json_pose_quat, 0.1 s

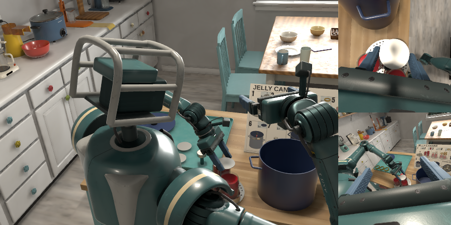R 291 -205 1454, 45 86 -24, 89 -46 1, 110. L 429 66 1034, 21 -49 -85, -92 -39 0, 65. Base. Camera -344 -677 1876, 51 69 -51, 78 -63 -8
{"right": {"position": [0.291, -0.205, 1.454], "rotation": [0.317, -0.670, -0.410, -0.531], "gripper": 0.110}, "left": {"position": [0.429, 0.066, 1.034], "rotation": [0.151, 0.803, -0.530, 0.229], "gripper": 0.065}, "base": [0.000, 0.000, 0.000]}

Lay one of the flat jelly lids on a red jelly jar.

{"left": {"position": [0.428, 0.048, 1.019], "rotation": [0.152, 0.803, -0.529, 0.230], "gripper": 0.062}}
